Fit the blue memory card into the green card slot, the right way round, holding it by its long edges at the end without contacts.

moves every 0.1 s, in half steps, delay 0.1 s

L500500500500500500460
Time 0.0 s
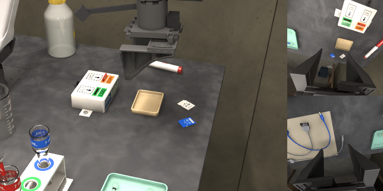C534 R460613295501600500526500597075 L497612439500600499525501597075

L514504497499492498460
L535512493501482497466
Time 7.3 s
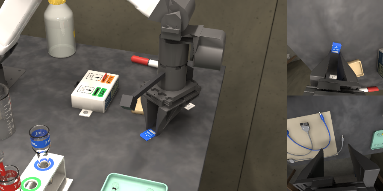C534 R460613295501600500526500597075 L508642425493600502436494577023

L500496496499510498500
L486476494497530499500
L465458494497554499500
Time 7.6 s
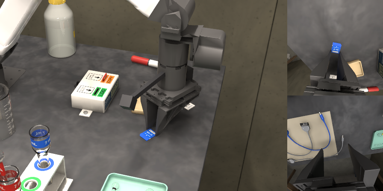C534 R460613295501600500526500597075 L507642425494600502437494578023

L445446495496578500500
L434450499496592502500
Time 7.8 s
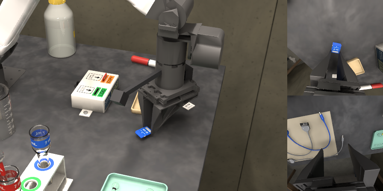C534 R460613295501600500526500597075 L503637424494600503456495589023

L430458506495598503500
L435468510496598505500
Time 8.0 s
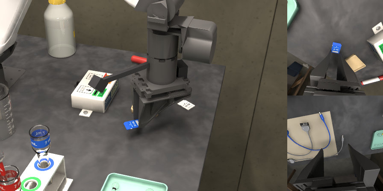C534 R460613295501600500526500597075 L497633424494600503485496599023

L439478512497598504500
L444486514497598504500
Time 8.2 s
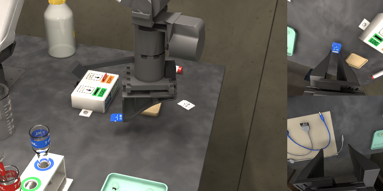C534 R460613295501600500526500597075 L493630425495600503510498600023

L449492516496598505500
L456498515496598505500
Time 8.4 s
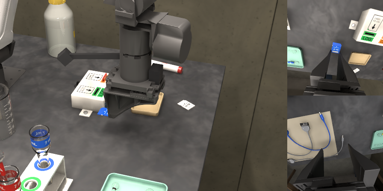C534 R460613295501600500526500597075 L487629426494600504541499591023

L459502513497598504500
L464508510497598504500
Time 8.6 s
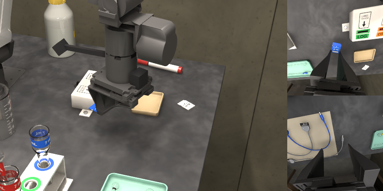C534 R460613295501600500526500597075 L482629428494600504573501568023

L468512508496598505500
L470520507496600505500
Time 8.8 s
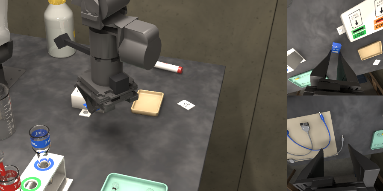C534 R460613295501600500526500597075 L479630429494600505587503549023

L471528504496598505500
L474534503497588504500
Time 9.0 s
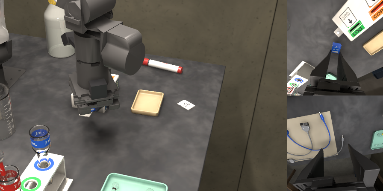C534 R460613295501600500526500597075 L476631429494600505598505519023

L480534501496570502500
L488526499498546501500
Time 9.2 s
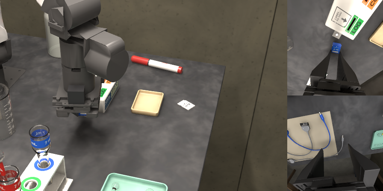C534 R460613295501600500526500597075 L474635430494600506599506489023

hold
L498504501
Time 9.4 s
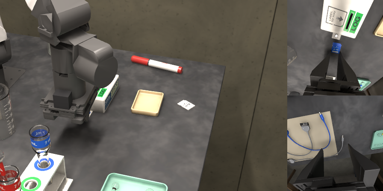C534 R460613295501600500526500597075 L472637430495600506596507472023

hold
hold
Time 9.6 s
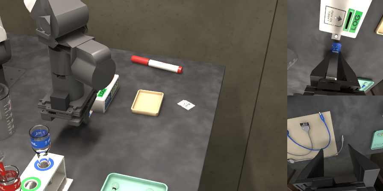C534 R460613295501600500526500597075 L472638430495600506595507470023

L502512499
L502520499
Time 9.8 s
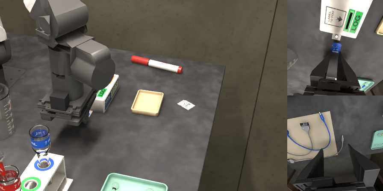C534 R460613295501600500526500597075 L472638430495600506595507470023

L503520501
L503514501500502500511
